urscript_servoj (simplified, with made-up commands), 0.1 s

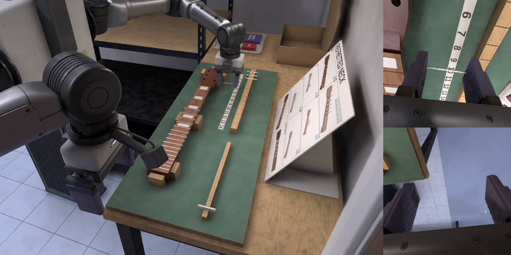R joints 117 68 -101 129 -74 94 -119, 380 -300 275, 0 0 -100, 0 -100 0, 94. L joints 73 70 -82 112 81 -84 -49, 453 380 93, 0 1 -100, 100 -2 0, 49. Torso joints 337. Base. Camera 606 -572 638, -23 75 -62, 96 29 -1
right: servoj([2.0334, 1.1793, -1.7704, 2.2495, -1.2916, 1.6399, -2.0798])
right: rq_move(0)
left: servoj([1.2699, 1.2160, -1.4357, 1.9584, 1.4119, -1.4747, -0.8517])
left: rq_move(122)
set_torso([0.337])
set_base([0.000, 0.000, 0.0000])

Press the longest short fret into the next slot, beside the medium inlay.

right: servoj([2.0396, 1.1778, -1.7666, 2.2456, -1.2839, 1.6464, -2.0808])
left: servoj([1.2877, 1.1905, -1.4674, 2.1050, 1.3994, -1.4887, -0.6794])
left: rq_move(151)
set_torso([0.334])
